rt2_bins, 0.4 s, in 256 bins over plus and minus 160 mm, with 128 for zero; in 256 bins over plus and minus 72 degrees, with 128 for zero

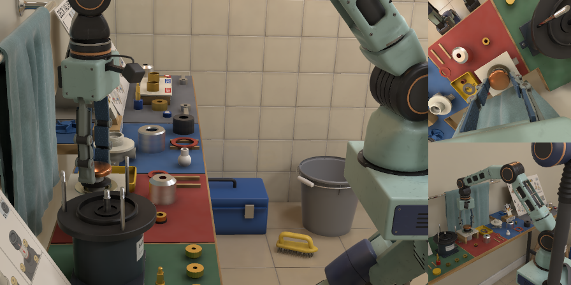R 583 100 100, 0 0 -100, 29 96 0, 56. Base. Camera 466 1103 521, -7 -93 -36, -100 7 3

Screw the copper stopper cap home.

0 128 128 128 128 128 122 182 128 128 128
